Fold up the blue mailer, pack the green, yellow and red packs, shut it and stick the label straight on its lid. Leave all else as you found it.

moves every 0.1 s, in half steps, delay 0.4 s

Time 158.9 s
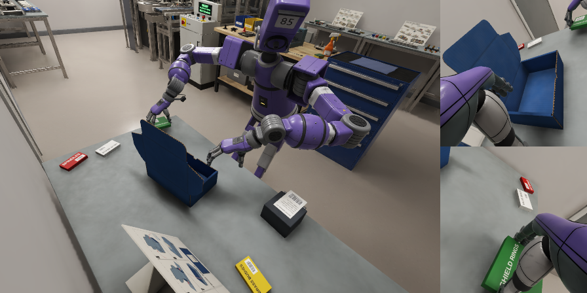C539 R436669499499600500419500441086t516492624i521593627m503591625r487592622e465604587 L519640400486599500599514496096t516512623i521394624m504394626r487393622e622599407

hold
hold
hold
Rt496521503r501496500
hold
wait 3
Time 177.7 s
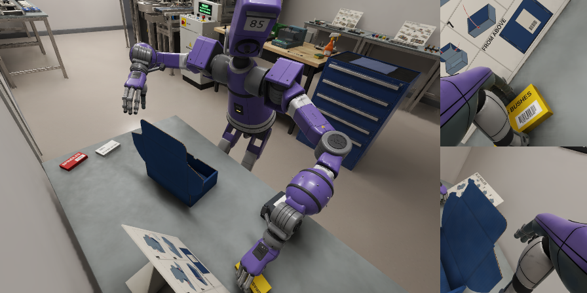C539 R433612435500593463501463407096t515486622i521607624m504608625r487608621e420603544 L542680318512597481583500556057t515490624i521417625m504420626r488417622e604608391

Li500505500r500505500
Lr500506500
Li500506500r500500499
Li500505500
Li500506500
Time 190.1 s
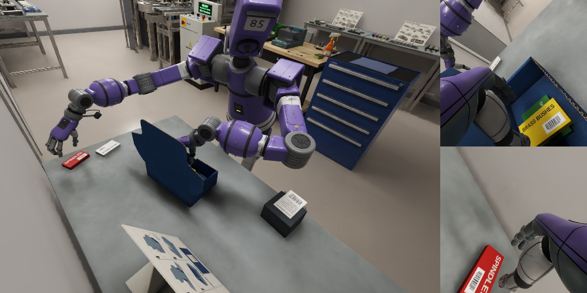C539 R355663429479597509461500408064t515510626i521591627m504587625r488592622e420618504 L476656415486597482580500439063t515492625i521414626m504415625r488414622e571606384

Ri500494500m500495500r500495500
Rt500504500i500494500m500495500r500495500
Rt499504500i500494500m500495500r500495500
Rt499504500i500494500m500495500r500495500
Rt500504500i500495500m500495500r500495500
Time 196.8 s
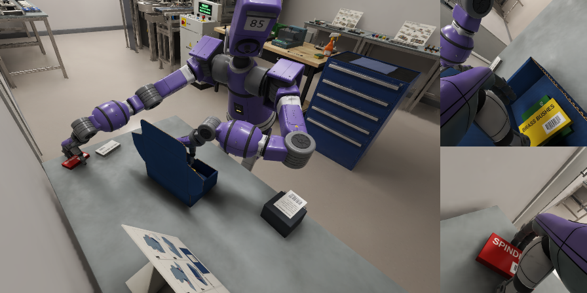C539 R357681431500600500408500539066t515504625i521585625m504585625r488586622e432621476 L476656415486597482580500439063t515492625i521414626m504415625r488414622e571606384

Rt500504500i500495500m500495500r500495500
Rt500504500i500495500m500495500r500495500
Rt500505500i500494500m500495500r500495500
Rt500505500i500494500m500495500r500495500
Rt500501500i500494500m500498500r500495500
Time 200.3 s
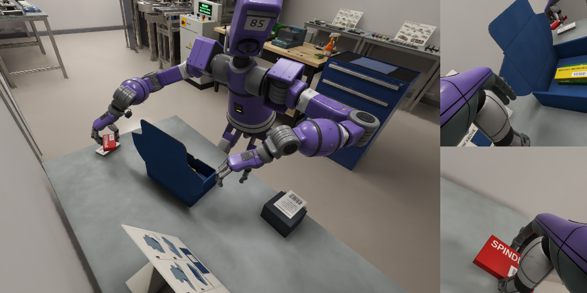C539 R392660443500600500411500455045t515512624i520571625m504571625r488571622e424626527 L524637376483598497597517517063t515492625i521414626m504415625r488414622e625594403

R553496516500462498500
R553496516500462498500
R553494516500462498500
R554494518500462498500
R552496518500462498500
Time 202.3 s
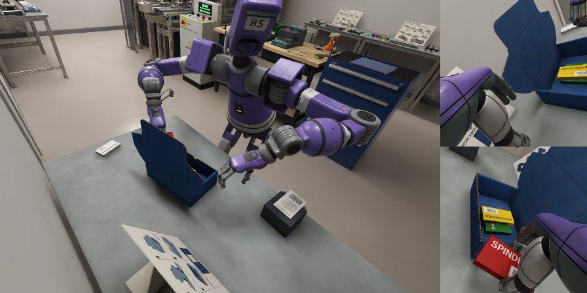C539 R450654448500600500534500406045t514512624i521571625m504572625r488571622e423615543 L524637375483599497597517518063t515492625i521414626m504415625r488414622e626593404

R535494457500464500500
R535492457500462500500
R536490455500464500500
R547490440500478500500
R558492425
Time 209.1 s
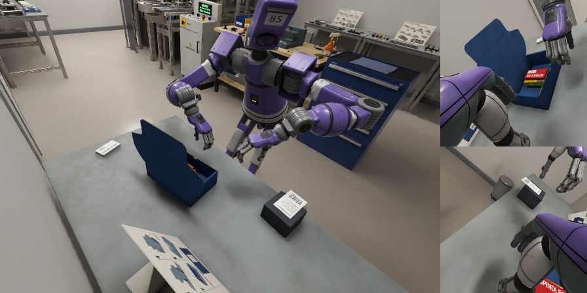C539 R495656448500600500576500435057t515511625i521583625m504583625r488584622e455634527 L542637406483598498598517513063t515492625i521414626m504415625r488414622e644594429

hold
hold
R474494500498514494500t500501500i500498500m500498500r500498500 L462510505500508496500t500499500m500502500r500502500
R446486500495528490500t500502500m500499500r500497500 L425518512499518490500t500496500i500504500m500505500r500505500
R432486499495532488500t500510499i500494500m500497500 L407522516499522488500r500505500
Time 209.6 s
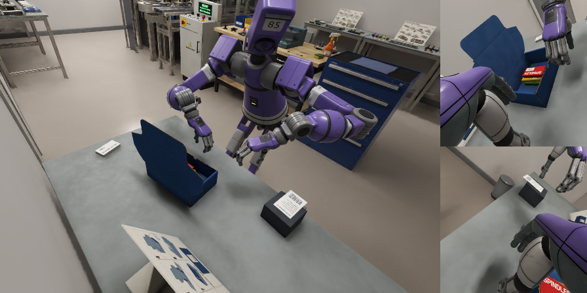C539 R495660448500600500576500435057t515511625i521583625m504583625r488584622e456640526 L542641406483598498598517512063t515492625i521414626m504415625r488414622e644604430

R434484499495532488500t500502500i500499500m500499500 L407520516497520490500t500496500i500504500
R438484499493532489500t500509499i500494499m500496499 L411520515497520490500i500501500
R436484499493534489500t500496500i500501500m500499500 L411520515497522488500t500491499i500504499m500503499
R438484497495532488500m500501500 L411520513497520488500t500499500i500501500m500501500
R438484497495532488500m500502500 L409520515499520490500m500499500
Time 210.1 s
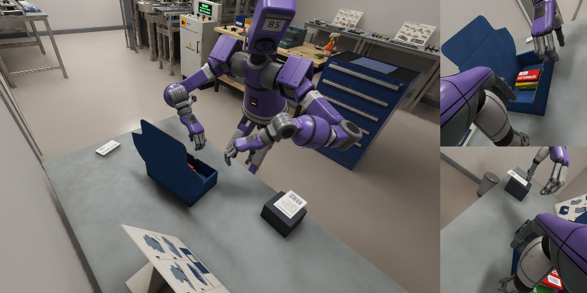C539 R486657447505600497564494423052t515514624i521580625m504581625r488581622e454640532 L529644408488599499599512502057t515489625i521417626m504419626r488418622e628617422

R438484497493534489500t500498500m500501500 L407520516499520490500
R440484497493534489500i500501500 L407520516497520490500m500499500
R440484497493532489500 L413520515497520492500
R442484497495532488500 L425518512497518492500
R441484495495532488500 L454510508
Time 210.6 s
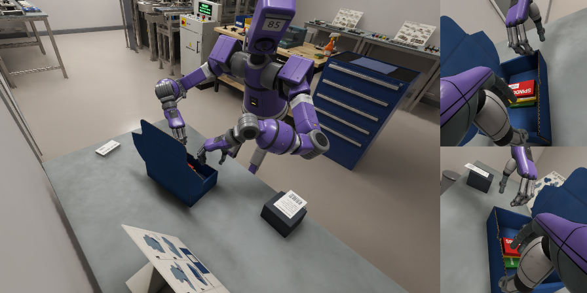C539 R469653446515598489537484408051t515514624i521579625m504580625r488581622e452639540 L505650411499600499598501482050t515485624i521420626m504420625r488419622e598624416

R439482495493532489500
R441482493493534489500 L502500498500500500500
R443482493495534490500
R441482493495532490500
R441482493493532489500
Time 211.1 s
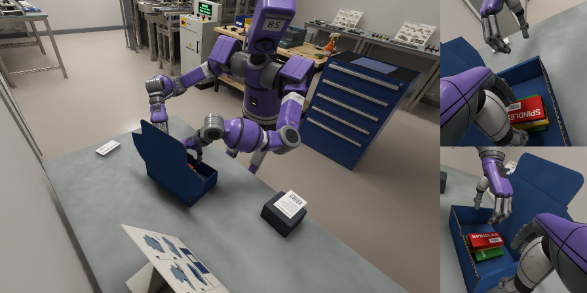C539 R453648445521595478505477403052t515513624i521580625m504581625r488581622e451638545 L484654414507600498594493467052t515486625i521419626m504419625r488419622e572623418

R441482491493532489500
R443482491495534488500
R443482491495532488500 L500500500
R447482490493530491500
R467490493496518494500
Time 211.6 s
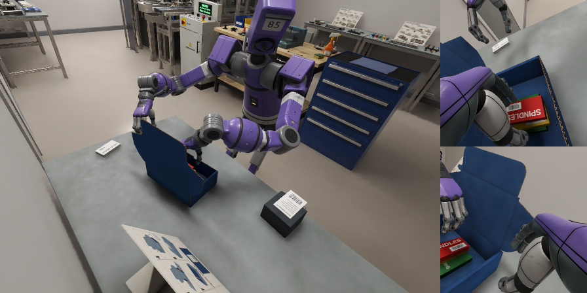C539 R437643442523591466472473408052t515513624i521580625m504581625r488581622e451637546 L484654414507600498594493467052t515486625i521419626m504419625r488419622e572623418

R490498497
R500500500500502502500
hold
hold
hold
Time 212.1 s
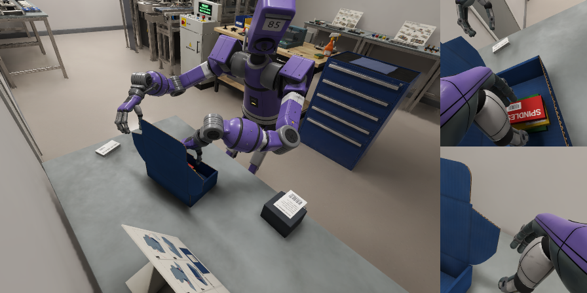C539 R423639439521587456447473420052t515513624i521580625m504581625r488581622e450636542 L484654414507600498594493467052t515486625i521419626m504419625r488419622e572623418

hold
hold
L500500498
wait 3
L491528487509500493500
R500502496500500498500 L484556475517500487500
R492516471497496488500 L484562477519500486500
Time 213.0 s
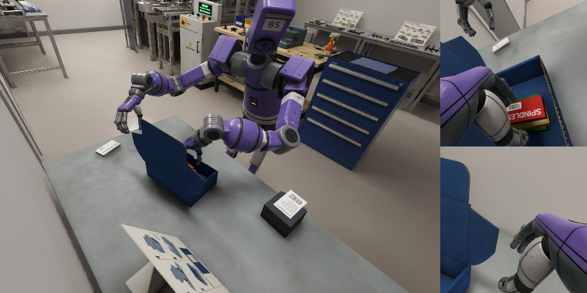C539 R423639439520588456446472420052t515513624i521580625m504581625r488581622e450636543 L484654414507600498594493467052t515486625i521419626m504419625r488419622e572623418

R492530446494494478500 L489550485515500489500
R516536445492494475500 L493540491511500491500
R543532458490496477500 L496528494507500493500
R550522496489498487500 L502520496
R544510529488498501500 L504520498
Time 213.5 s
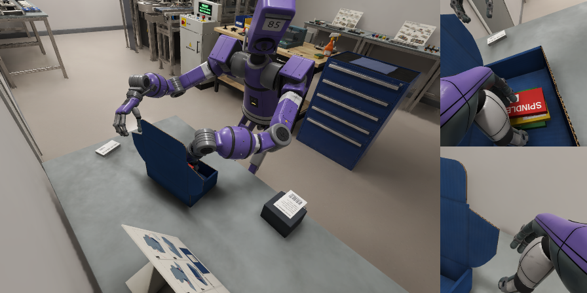C539 R422641435526586456446475419052t515513624i521580625m504581625r488581622e451637540 L482665410515598510593489466052t515486625i521419626m504419625r488419622e565623421

R541508539487502511500 Lm499496502r499497501
R545508533483506517500 Lm499495502
R552506518480508522500i501498500 Lr499496502
R557502505478508526500i501496500 Lm499494503r499495502
R557494489482510530500 Lm499493503
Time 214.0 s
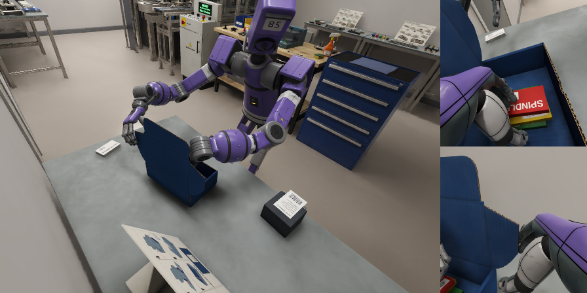C539 R433646433536578449446473420053t515513624i521582625m504581625r488581622e456643538 L481667410517598514593489465051t515486625i521419626m505423624r488422620e560622423

R558490475486512531500i501496500 Lm499492503r498494502
R555492461490514531500
R550500454492518531500i502499500 Lm498491503r498494501
R534502455494518527500 Lr498493501
R519502460498516520500 Lm498491502
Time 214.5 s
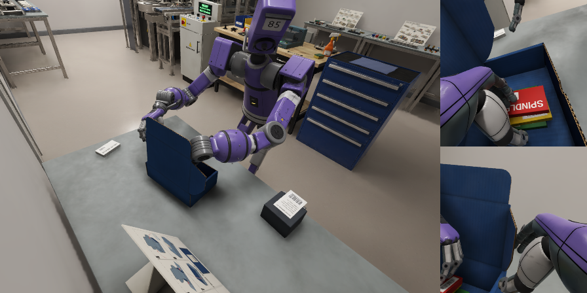C539 R446646435513573433449448432052t515513624i520580625m504581625r488581622e466655550 L481667410516598514593489465051t515487625i521419626m505423624r488421621e560623423

R511502461499514516500i501501500 Lm499490502
R509506457499514516500i501502500e540510455
R502506448499518518500e532502449 Lm499490502r499493501
R497506444501520518500i501503500e518496448 L504516500500500494500
R506500479507508513500i500503501e485492485 L511484509490500501500m499490503e533500485
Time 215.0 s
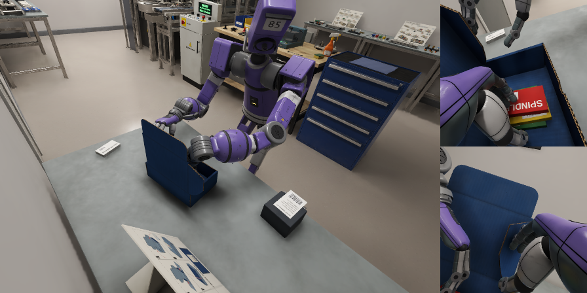C539 R455646426486569429453432443051t515513624i521578625m504581625r488581622e484666539 L481667410516598514593489465051t515487625i521419626m504422625r487420622e560623423

R516494523513494507500i500503501e458490529 L522450518483496509500e566500473
R520488551514486503500 L537436511489486515500m500499500r501502500
R524490552514484503500 L554444494501474514500m501506498r501505499
R526500530518478501500i500501500 L559454481509468513500m501507498r501505499
R525510512524474498500 L556458477511466513500m501505499
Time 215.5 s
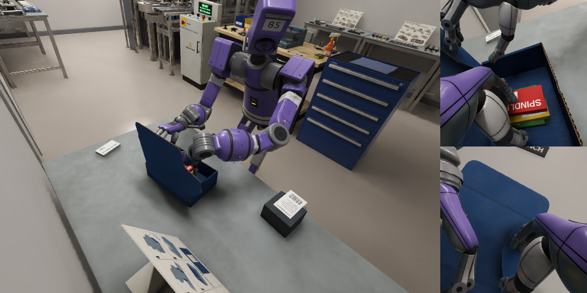C539 R456646418468568434457427447052t515513624i522580626m504581625r488581622e490666529 L483664410515599509593489466056t515487625i521419626m503413627r486414623e563623421

R523512506526472498500i499500499 L556462473509466513500
R524510504526470496500i499499499 L558468469509466511500
R524510502526470496500 L557472465509466513500
R524512502526470498500 L555476463509468513500
R524510502524470498500 L553480462509468513500
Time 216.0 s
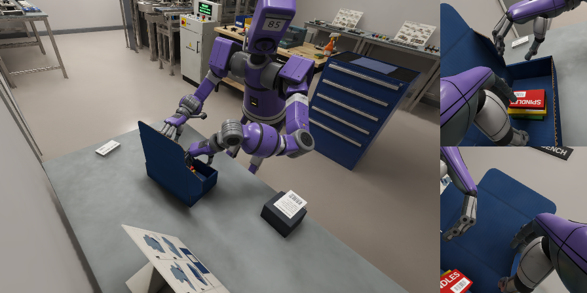C539 R463646427479578441469437428053t515513624i522582626m504580625r488581622e476661539 L496650408499599512600503491053t515487625i521419626m504419626r487419622e586624416

R522510500524470496500 L553480460509466513500
R520512498524472496500 L545480458507468513500e561486509
R518514497526472496500 L536482451507468513500
R513520493526472498500 L522488444509466513500
R509522487524472498500 L505496439509468513500
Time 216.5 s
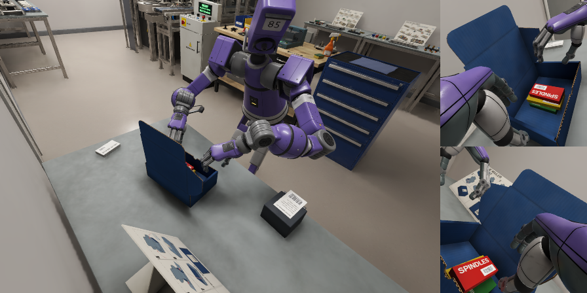C539 R470649428495590457491457410052t515513624i521580625m504580625r488581622e463651537 L510643399481597516596515524053t515487625i521419626m504419626r487419622e607624417

R503524484524472496500 L495498436507466513500
R499524482524472496500 L487500437507466513500
R495526482524472498500 L485500437507466513500
R490526481524472498500 L485500439507468511500
R488528479524472498500 L491500463505480508500
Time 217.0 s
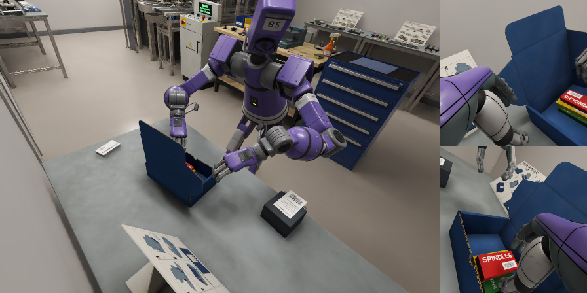C539 R474655427505598479516479404052t515513624i521580625m504580625r488581622e457642529 L516639384464592515581524553053t515487625i521419626m504419626r487419622e618623419

R486528477524472498500 L491502487502494504500
R486526479524472498500 L475516484508502505500
R488528479524474498500 L452532476519504511500
R489530483518480499500 L444538499523506514500
R489530487512486499500 L450534530519506514500
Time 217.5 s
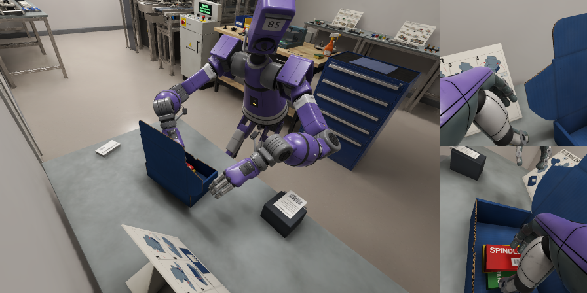C539 R473662423510599504541500409052t515513624i521580625m504580625r488581622e458635515 L513639370452587510564527572053t515487625i521419626m504419626r487419622e613625419

R492524497506494502500 L486520549507504513500
Rr499504500 L516512549497500510500
Rm499504501 L528510546487496511500
R494522502m499504502r498506501 L522510550479494514500
Rm499505503 L508506555473492514500i500504500
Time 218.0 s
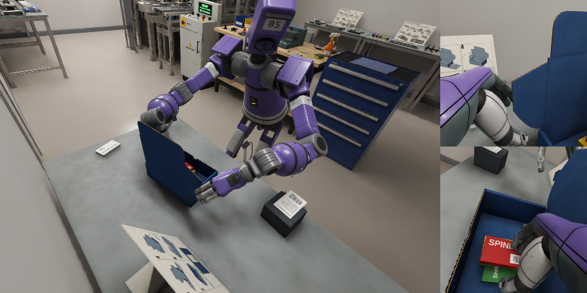C539 R470667419509597521558511420051t515513624i521580625m504578624r489577621e464625498 L501646373444579525564522573053t515487625i521419626m504419626r487419622e603631419

Rm499506503 L493502559469492513500i501505500
Rm499507503r498508502 L474494554467490511500i501506499
Rm499508503r498508502 L460490551466488507500i502504499
Rr498509502 L451492544468486503500
Rm498509503r498509502 L445498537468482501500
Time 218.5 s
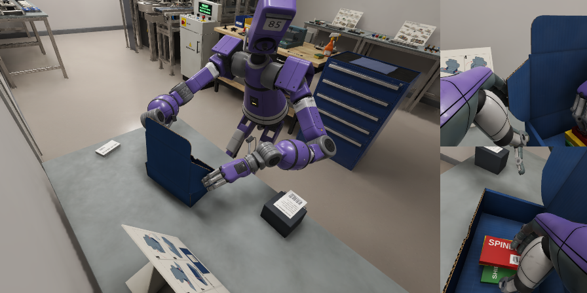C539 R470667418509598520559511420050t515513624i521580625m504577624r488577620e464625497 L506648386435575507557542571054t515487625i520417626m504419626r487419622e618637427

Rm498509503r498509502 L450500522474482500500
Rm498509503r498509502 L457502510482484497500i501499501
Rm498509503r498509501 L460504501484484497500i501498501
Rm498510503r499509501 L460504497484484497500i501497501e442520529
L449506490484480495500i501497500
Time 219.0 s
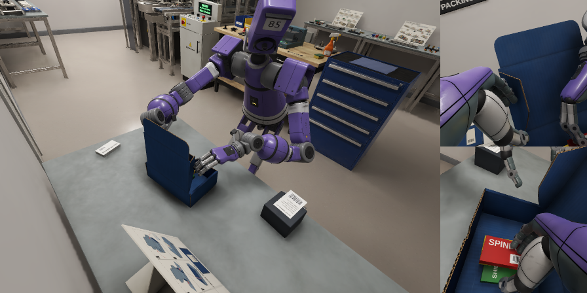C539 R470667419509598520559511420051t515513624i521580625m504578624r487579621e464625497 L495646397433570477546564562051t515487625i521423625m504419626r487419622e607656441

R498518504504502502500r499509501 L447506484482478495500
R505488514497502508500 L480498500488486497500i500497500
R514454525487504515500m498510502 L520490518
R519428535479508508500m500504500r501497499 L544482529
R516426545474510496500m501494498r501493499 L545478531498500500500t500503500i500495500m500498500r500498500
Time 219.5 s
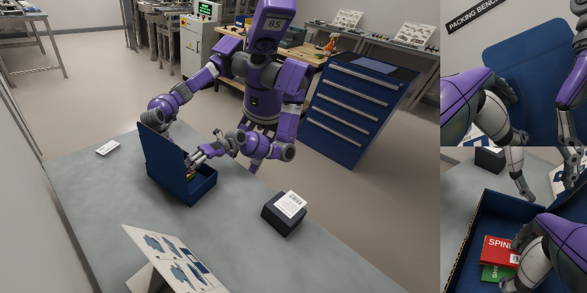C539 R470666419509598519558511420051t515513624i521580625m504579625r487581622e464625498 L485646395441567455538572558052t515487625i522421625m504419626r487419622e590663450

R504438550473510490500m502492498r501493499 L525464530494498500500t500508500i500489500m500492500r500492500
R494444555473512490500 L509444531490498503500t500513500i500482499m500487500r500487500
R485454561475512490500 L501434534486498503500t500517500i500480499m500484500r500484500e484498495
R473464568475512488500 L501432534486498505500t500518499i500483498m500482499r500483500
R466470571473512488500 L501432534486498505500i499492499m500487499
